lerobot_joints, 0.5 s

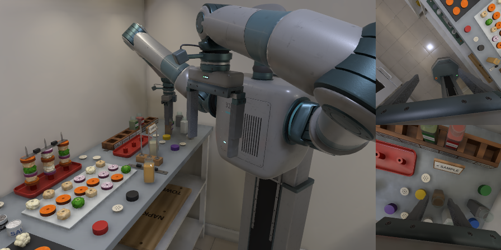R joints 150 53 71 111 -114 -50 -111, -65 -712 83, 0 0 -100, -78 -63 0, 61. L joints 115 29 -71 129 -53 98 -73, 349 94 329, 0 0 -100, 0 -100 0, 128. Torso joints 709. Base. Camera 740 508 563, -58 -75 -32, -79 61 2
{"right_j1.pos": 150.1, "right_j2.pos": 53.2, "right_j3.pos": 70.8, "right_j4.pos": 111.5, "right_j5.pos": -113.5, "right_j6.pos": -49.7, "right_j7.pos": -111.2, "right_grip.pos": 48, "left_j1.pos": 115.2, "left_j2.pos": 28.9, "left_j3.pos": -70.8, "left_j4.pos": 129.2, "left_j5.pos": -52.7, "left_j6.pos": 98.3, "left_j7.pos": -73.1, "left_grip.pos": 100, "t1.pos": 708.7, "forward.pos": 0.0, "left.pos": 0.0, "turn_left.pos": 0.0}

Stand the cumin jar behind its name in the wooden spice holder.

{"right_j1.pos": 149.9, "right_j2.pos": 54.8, "right_j3.pos": 72.4, "right_j4.pos": 111.6, "right_j5.pos": -111.3, "right_j6.pos": -48.1, "right_j7.pos": -112.7, "right_grip.pos": 48, "left_j1.pos": 115.3, "left_j2.pos": 28.9, "left_j3.pos": -70.8, "left_j4.pos": 129.2, "left_j5.pos": -52.7, "left_j6.pos": 98.3, "left_j7.pos": -73.1, "left_grip.pos": 100, "t1.pos": 708.5, "forward.pos": 0.0, "left.pos": 0.0, "turn_left.pos": 0.0}
